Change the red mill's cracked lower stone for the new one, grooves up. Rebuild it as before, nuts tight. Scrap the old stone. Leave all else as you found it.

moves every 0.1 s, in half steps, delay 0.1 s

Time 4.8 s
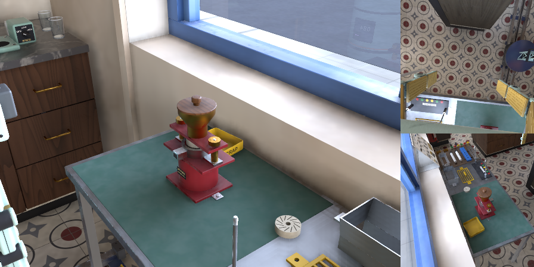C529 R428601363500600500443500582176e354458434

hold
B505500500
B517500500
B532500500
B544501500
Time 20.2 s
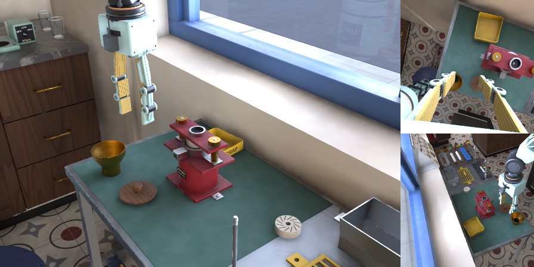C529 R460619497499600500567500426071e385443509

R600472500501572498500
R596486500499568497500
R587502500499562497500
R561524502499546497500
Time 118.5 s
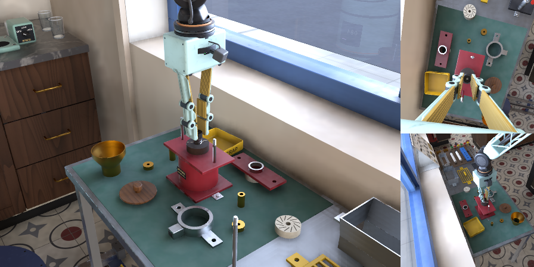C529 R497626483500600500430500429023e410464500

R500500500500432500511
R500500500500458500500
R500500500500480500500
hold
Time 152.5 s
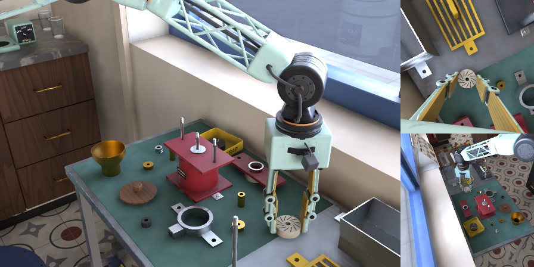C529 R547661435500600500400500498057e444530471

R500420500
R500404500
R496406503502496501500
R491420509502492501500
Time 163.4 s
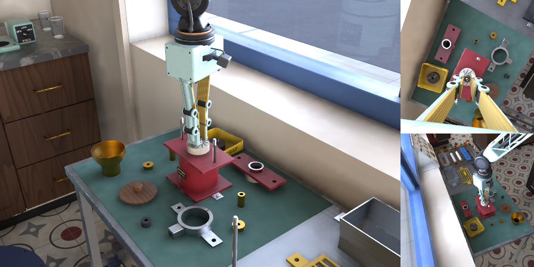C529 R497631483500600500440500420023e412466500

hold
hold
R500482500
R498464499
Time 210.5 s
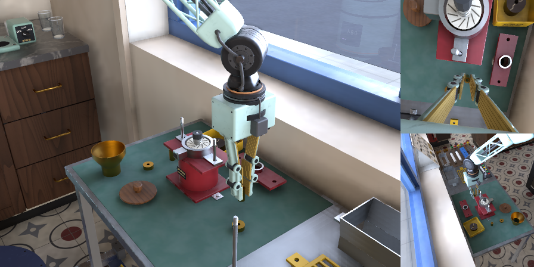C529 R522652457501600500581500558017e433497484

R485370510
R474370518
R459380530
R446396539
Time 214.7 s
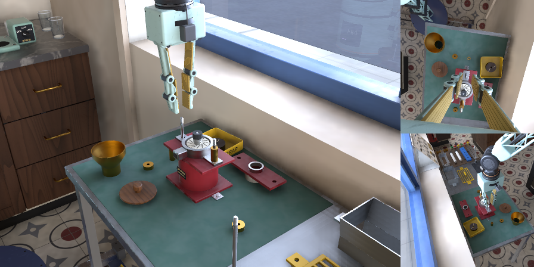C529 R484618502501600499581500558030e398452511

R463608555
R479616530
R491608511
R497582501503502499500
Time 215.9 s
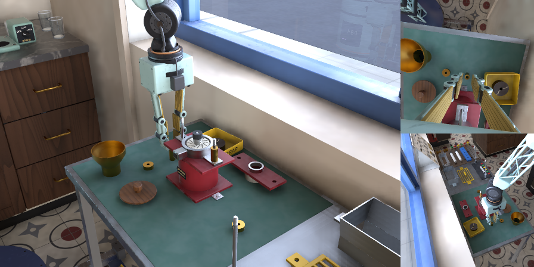C529 R478651512500600500582500557030e414466516

R500530500
R500540500
R500534500
R500522500
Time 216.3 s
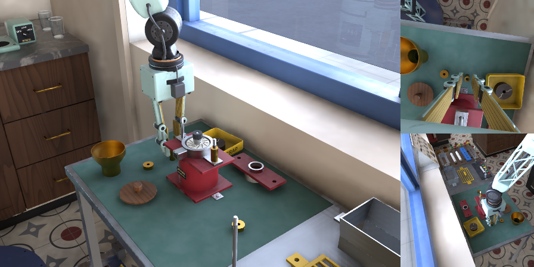C529 R478657512500600500582500557030e417470515

R500510500
hold
hold
hold
R500500500500500500470
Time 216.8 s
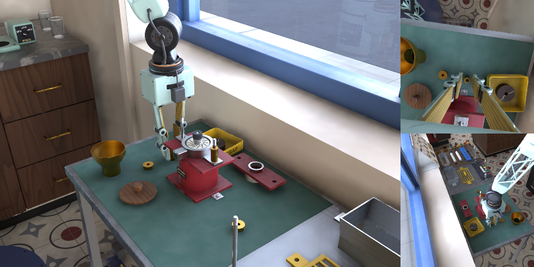C529 R478659511500600500582500557030e419471515

hold
hold
hold
hold
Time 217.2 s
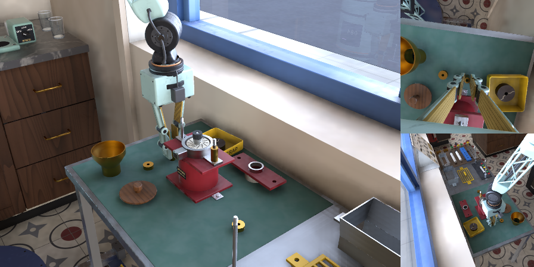C529 R478659511500600500582500557017e419471515

hold
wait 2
R500478500
R500452500
R501414498
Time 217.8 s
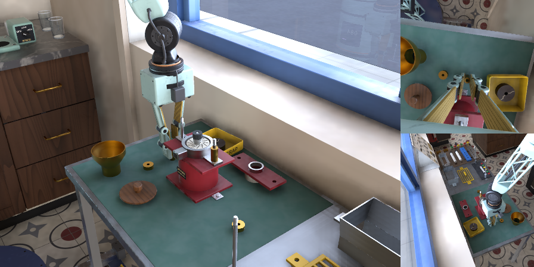C529 R478658511500600500582500557017e418471515

R502388496
R506372489
R513370477
R524380461501498503500
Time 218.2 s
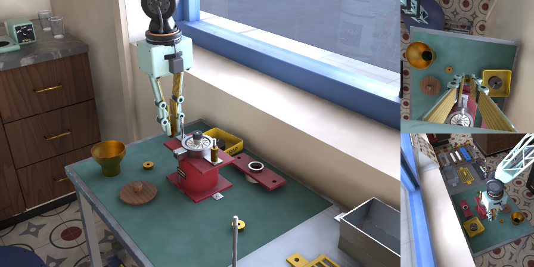C529 R478636511502600500582499557017e405458516

R531394448
R534430446
R530466450
R520504468
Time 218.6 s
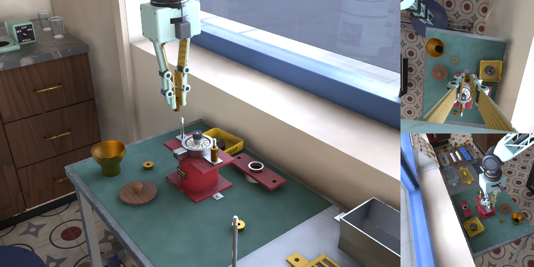C529 R484613501500600501581499558017e396451511

R509524487
R504530497
R501524498
R498514499
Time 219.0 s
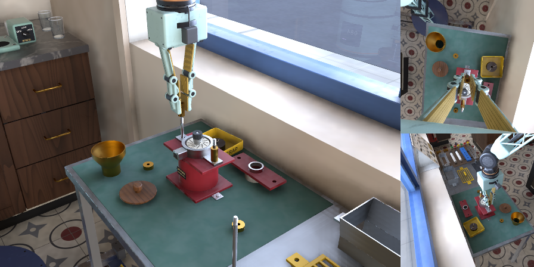C529 R487617497500600500581500558017e399453509

hold
hold
hold
hold
R500514500
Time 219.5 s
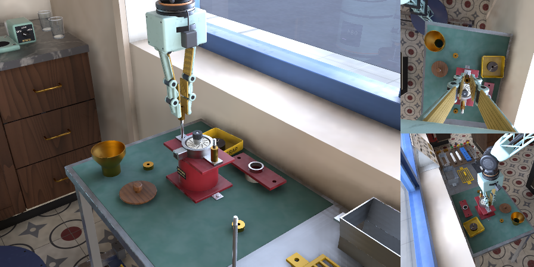C529 R486618497500600500581500558017e400454509

R500530500
R502546501
R500548500
R500542500
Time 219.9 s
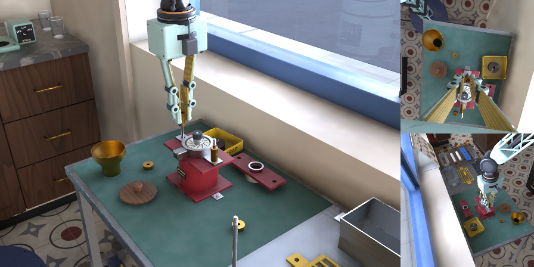C529 R486624497500600500581500558017e403457509

R500534500
R500522500
R500512500500500500513
R500504500
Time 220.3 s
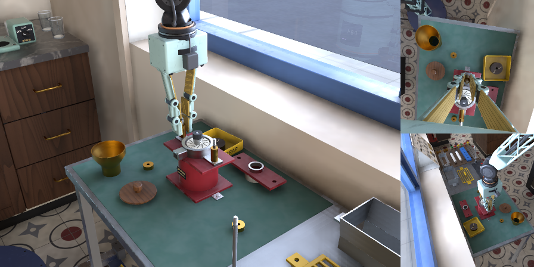C529 R486632497500600500581500558017e407460508

R500502500
hold
hold
hold
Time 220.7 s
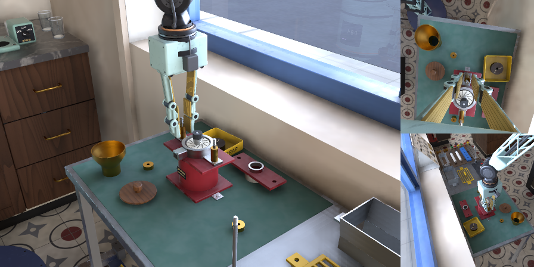C529 R486632497500600500581500558030e407461508

R500482500
R500462500
R500442500
R503434499
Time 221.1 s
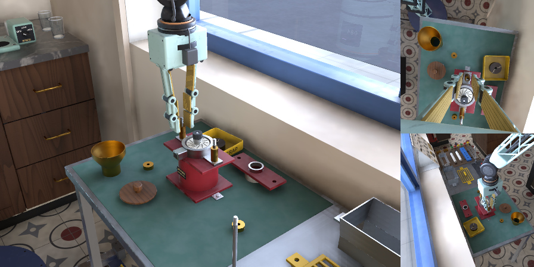C529 R486627497500600500581500558030e405459508

R511440497
R526454494499500502540
R557480488499500502540
R587500484500500500540
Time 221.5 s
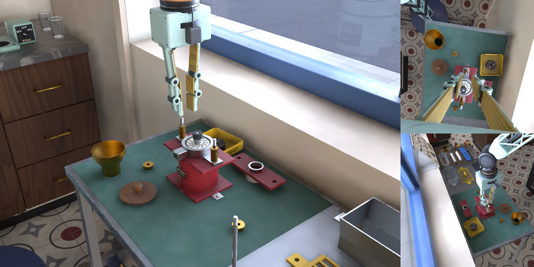C529 R490615496500600500581500558030e400454509

R605522480500500500539
R612538479
R612554479
R605566480
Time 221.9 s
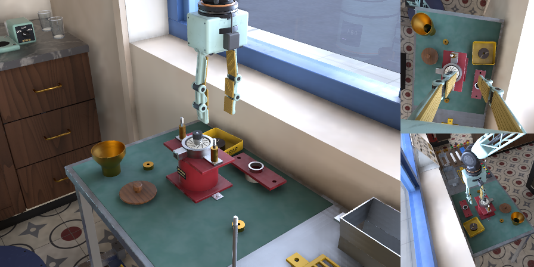C529 R512620492498600500581501558071e414467507

R595578481
R585590483
R564594487
R543590492
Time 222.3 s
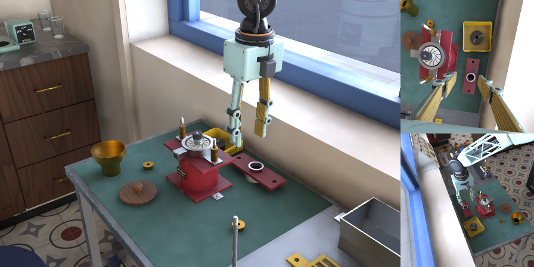C529 R531636488497600500581502558071e431488503

R520572497
R507552499
R502528501
R502510501
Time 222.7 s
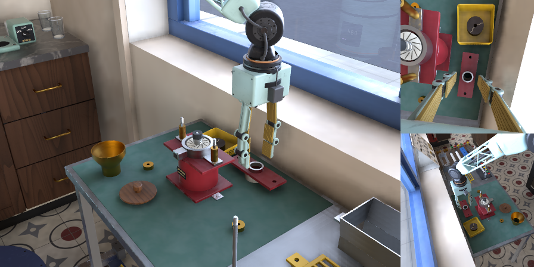C529 R535650488499600500581501558071e438499502

hold
hold
R500516500
R500532500
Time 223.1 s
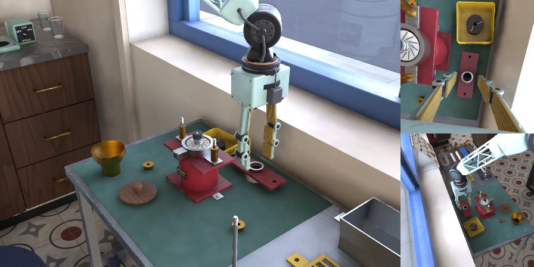C529 R535650488500600500581500558071e438499502

R500540500
R500534500
R500520500
R500510500
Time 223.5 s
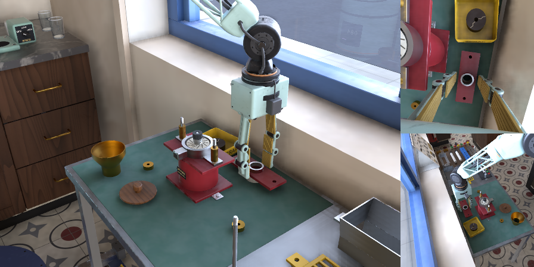C529 R535658488500600500581500558071e440503502

hold
R500502500500500500460
R500502500500500500460
R500500500500500500460
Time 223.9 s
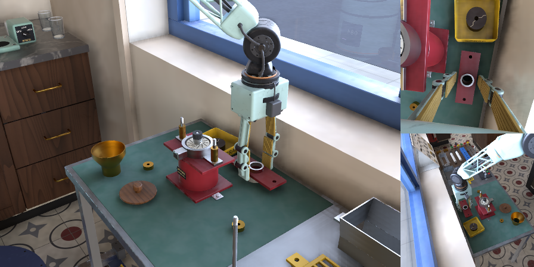C529 R535659488500600500581500558070e441504502

R500500500500500500460
R500500500500500500490
R500500500500500500490
R500500500500500500490
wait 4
R500478500
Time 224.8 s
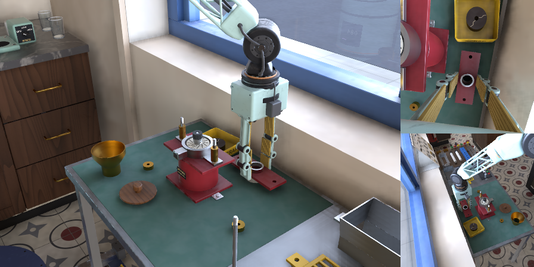C529 R535659488500600500581500558057e441504502

R497454501
R489416499
R479392497
R462380495
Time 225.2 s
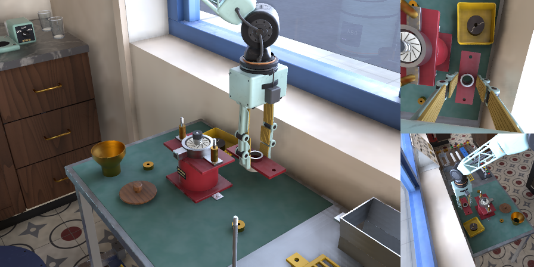C529 R533647488501600499581500558057e437498502

R447382493501500503500
R428396490
R410406489
R396428486
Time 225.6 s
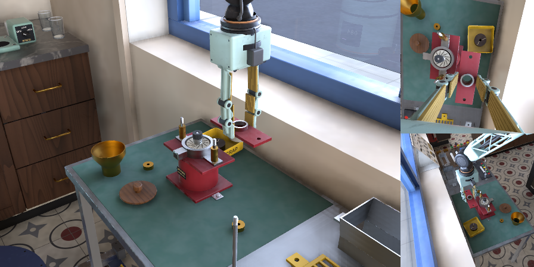C529 R521624486502600500581499558057e423478503

R390448485
R407478487
R428500490
R460522494
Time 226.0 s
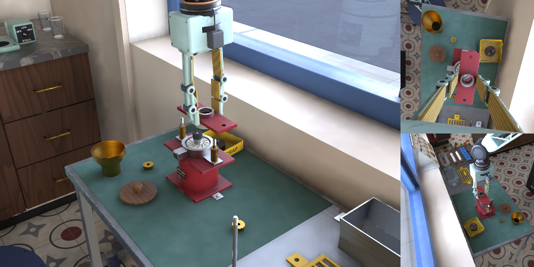C529 R500615483503600500581498558057e406460502

R484530496
R498532499
R500524500
R500512500
